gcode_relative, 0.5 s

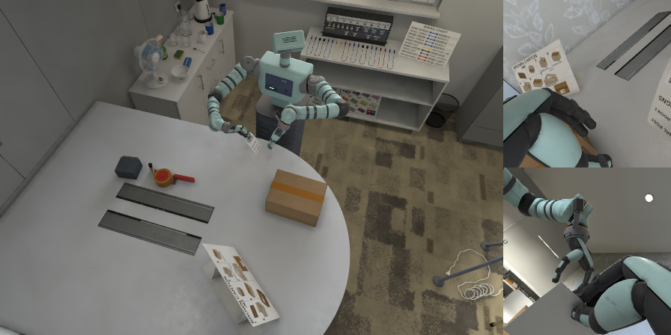R 530 17 1316, 0 81 -59, 0 59 81, 0, tips 13 35 103, 18 43 105, 3 44 105. L 529 159 1327, 6 -23 -97, -100 -2 -6, 32, tips 13 -17 104, 18 -62 106, 4 -62 105. Base. Camera 1597 598 2758, -51 -27 -82, -45 89 -2

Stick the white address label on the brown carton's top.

T1 G91 G1 X0.6 Y-0.8 Z-0.2
T1 M100 (index) 0.1 -1.4 -1.0
T2 G91 G1 X0.6 Y-0.8 Z-0.1
M100 (base) 43.5 140.4 1.8
